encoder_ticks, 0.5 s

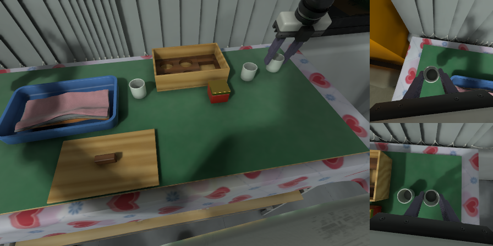R joints 109 51 -121 66 102 -65 21, 616 -444 82, 27 -4 -96, -15 -99 0, 49. L joints 86 47 -71 51 69 -76 19, 680 494 132, 42 12 -90, 28 -96 0, 49. Torso joints 395. Base. Head -12 53. Camera 142 -16 456, 58 -13 -80, -22 -98 0
3284,2623,667,2799,3211,1306,2283,49,3031,2580,1239,2625,2836,1178,2263,49,395,0,0,2048,1906,2654

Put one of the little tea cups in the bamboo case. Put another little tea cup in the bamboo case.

3331,2616,665,2789,3228,1259,2273,45,3026,2560,1224,2794,2817,1135,2411,45,396,0,0,2048,1906,2654
